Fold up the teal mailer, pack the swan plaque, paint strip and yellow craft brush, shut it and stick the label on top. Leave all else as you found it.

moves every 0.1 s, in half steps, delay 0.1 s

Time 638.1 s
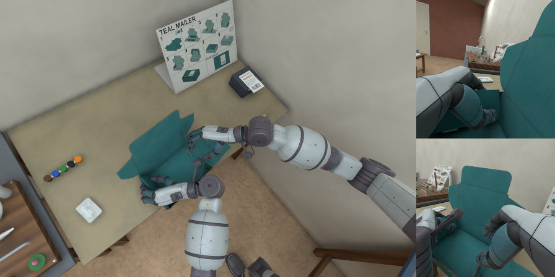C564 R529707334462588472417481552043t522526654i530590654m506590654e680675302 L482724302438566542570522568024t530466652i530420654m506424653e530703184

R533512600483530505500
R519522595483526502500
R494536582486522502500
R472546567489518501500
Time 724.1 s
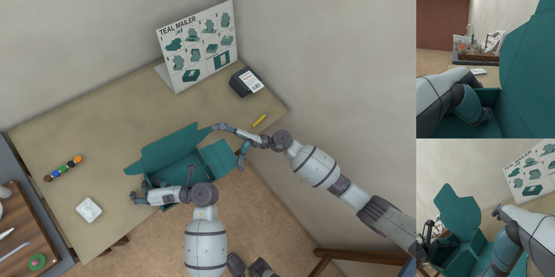C564 R553718337425537446437482575119t522455630i530660630m506661631e693690270 L480728304453572552582513556032t522457653i529432655m509376659e537705178

Rt500506507i500492509m500495504
Rt501515514i500485515m500491510
Rt500523518i500478518m500480518
Rt500524514i500479513m500479516
Rt501516508i500484508m500485510
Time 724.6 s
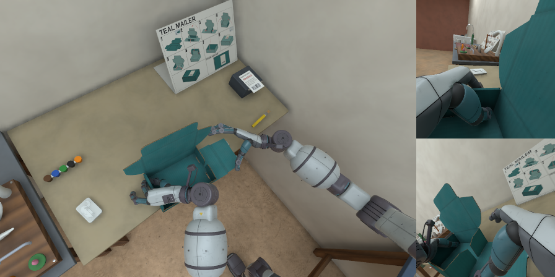C564 R553718337425537446437482575119t522470644i530646645m506650643e693690270 L480728304453572552582513556032t522457653i529432655m509376659e537705178

Rt500508503m500489505
hold
Rm500496502
R497500500e512486517
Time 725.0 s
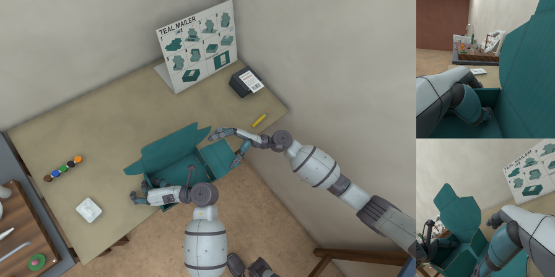C564 R553718337425537446437482575119t522486652i530630653m506632654e693690270 L480728304453572552582513556032t522457653i529432655m509376659e537705178

Re524472534
Re529464544
Re526462544
Re524462544
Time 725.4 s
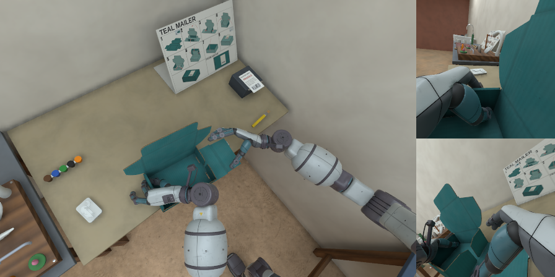C564 R553718337425537446437482575119t522486652i530630653m506630655e697685276 L480728304453572552582513556032t522457653i529432655m509376659e537705178

Re520462542
R498504499e517464539
Re513466538
Rt500505502i500497501m500499500e513466536
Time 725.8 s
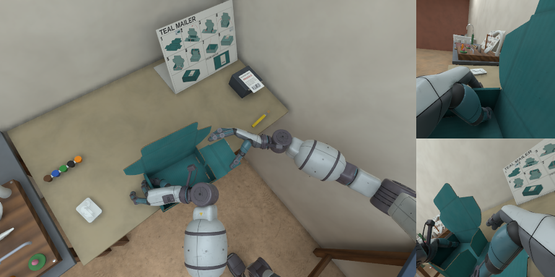C564 R553718337425537446437482575119t522486652i530630653m506630655e701677285 L480728304453572552582513556032t522457653i529432655m509376659e537705178

R509500492503508492500t500510502i500493501m500496500
R522494482508518483500t500513501i500490501m500492500
R532490472512524479500t500512500i500490500m500490500
R532488469513526477500t500510500i500491500m500490500
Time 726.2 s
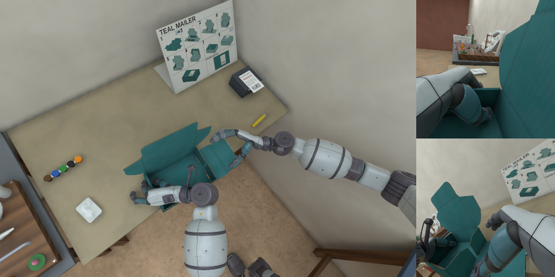C564 R556718335424543452441484579107t522496654i530622655m506626655e709668290 L480728304453572552582513556032t522457653i529432655m509376659e537705178

R529488470513528477500t499510500i500490500m500490500
R530490475515528478500t500510500i500490500m500489500e522372581
R497506508497500500500t500511500i500490500m500489500 L499504507500500500500 B500500500
Rt500510500i500490500m500489500 L499504507
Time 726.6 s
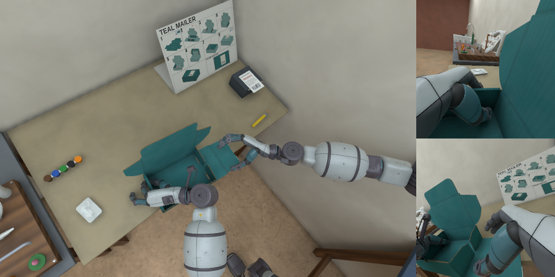C564 R559716331424553463448484584081t521509653i530609655m506612655e716654296 L480728303453571552582513556033t522457653i529433655m509376659e537705178

Rt500509500i500489500m500490500 B500500499
R498502499499500502500t500508500i500489500m500490500
Rt500507500i500495500m500489500
Rt500501500i500495500m500495500 L502506501500500503500
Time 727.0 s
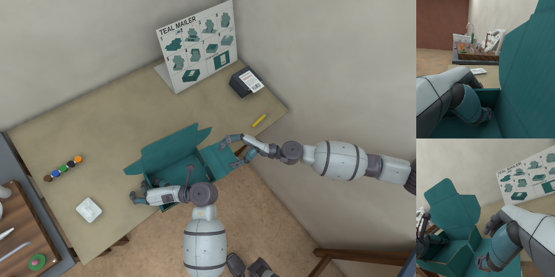C564 R559716332423553463448484584055t521521653i530595655m506599655e716655296 L480728304454572551582512556032t521457653i529433655m509376659e537705178

Rt500502500m500495500
Rt500502499i500496499m500498499
Rt501513498i500491499m500495499e501508493
Rt500501500i501500500m500499500e500512487
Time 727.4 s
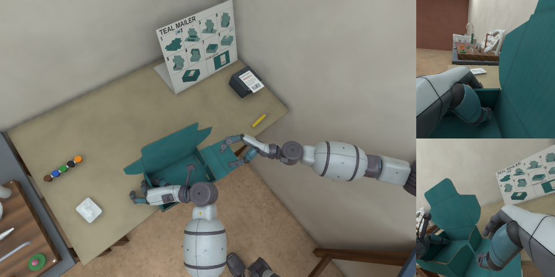C564 R559716332423552463448484584045t522525653i530590655m506591654e716655296 L480728304454572551582512556032t521457653i529433655m509376659e537705178

Rt500505500i500498500m500498500e501514486
Rt499495501i500504501m500501501e500516484
Ri500503500e501520480
Rm500501500e500524474
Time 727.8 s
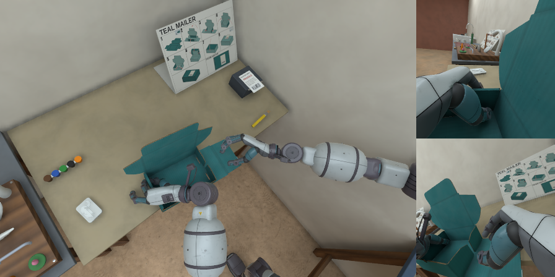C564 R559717331423552463448484584037t522530653i530587654m506589654e716658293 L480728304454572552582512556032t521457653i529433655m509376659e537705178

Ri500501500e498530468
Re497540459
Re494548449
Re489554443
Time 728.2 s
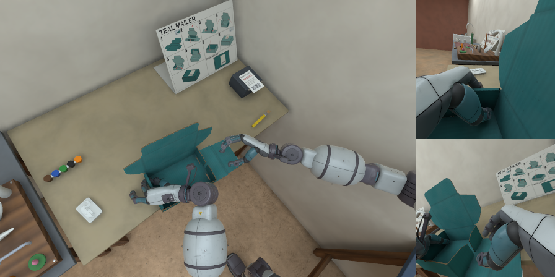C564 R559716332423552463448484584043t521526653i530590655m506590654e716664287 L480728304454572552582512556033t521457653i529433655m509376659e537705178

Re481556437
Re476560433
R499502502e472560429
R500504500501502498500e465560429
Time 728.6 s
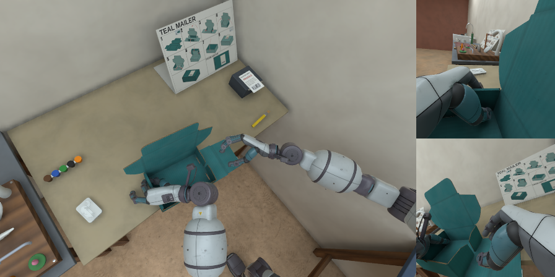C564 R559716331423552462448484584043t521526653i530590655m506590654e712675274 L480728304454572552582512556033t521457653i529433655m509376659e537705178

R500498503e459560427
Re452558429
R502504501e445556428
Re438552430
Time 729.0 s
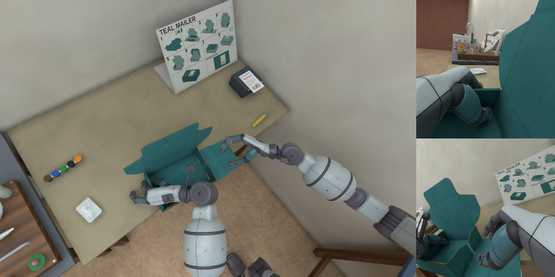C564 R559717331423552463449485584043t521526653i530590655m506590654e704688259 L480728304454572552582512556033t521457653i529433655m509376659e537705178

Re432550434
R499502502e428546436
R502502501e426540442
Re449524462
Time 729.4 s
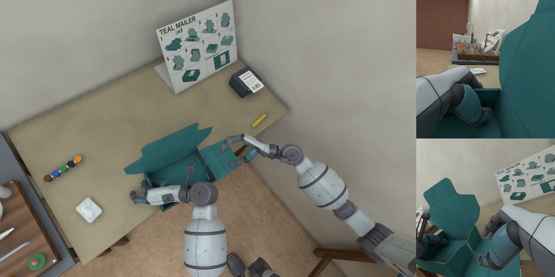C564 R559717331423552463449485584043t521526653i530590655m506590654e690699244 L480728304454572551582512556033t521457653i529433655m509376659e537705178

hold
hold
hold
L500508500
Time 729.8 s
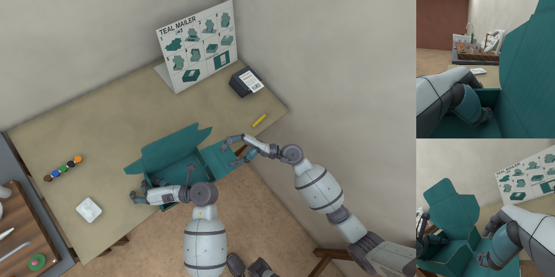C564 R559717331423552463449484584043t521526653i530590655m506590654e684702239 L480728304454572551582512556033t521457653i529433655m509376659e537705178

L500516500503500502500
L501522498505500504500
L501526498505500507500
L500526500507498508500
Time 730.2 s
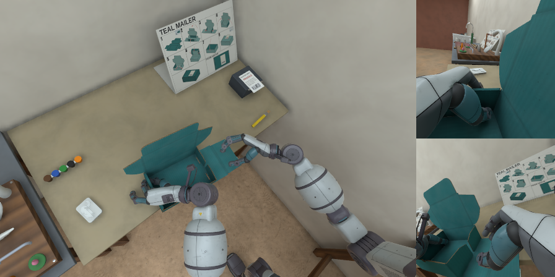C564 R559717331423552463449484584043t521526653i530590655m506590654e684701239 L480728304454572552582512556032t522457653i529433655m509376659e537705178

L500526500508498506500
hold
hold
hold
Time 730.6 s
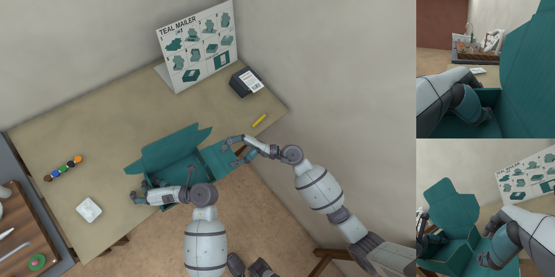C564 R559717331423552463449485584043t521526653i530590655m506590654e684701239 L480728304454572552582512555032t522457653i529433655m509376659e537705178

Re510496510 L500524500
R495498503e535484527 L500522500
Re552474544 L500518500
R498498503e558468549
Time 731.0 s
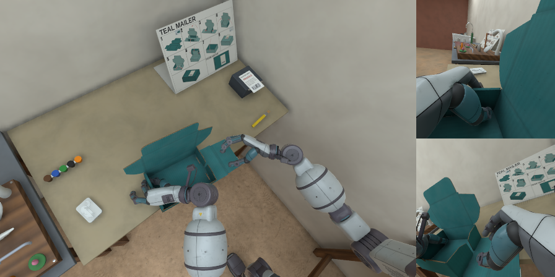C564 R559717331423552463449485584043t521526653i530590655m506590654e687700242 L480728304454572552582512556032t522457653i529433655m509376659e537705178

Re556464552
Re553460552 L501516498
R497500500e549460554
R497500500e545458553 L501518498
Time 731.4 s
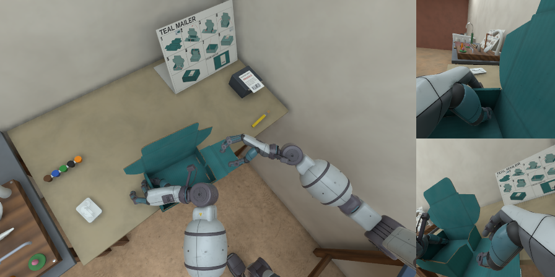C564 R559717331423553463449484584043t521526653i530590655m506590654e699693252 L480728304454572552582512556032t522457653i529433655m509376659e537705178

Re541458555 L501520498
Re537456557
Re535454556
Re529454556
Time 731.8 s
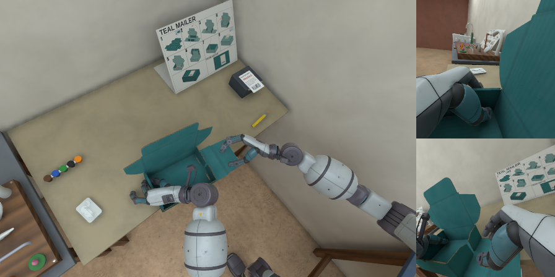C564 R559717331423553463449484585043t521526653i530590655m506590654e708684264 L480728304454572552582512556032t522457653i529433655m509376659e537705178

R497500500e525454555
Re522454553
Re517454552
Re514454550
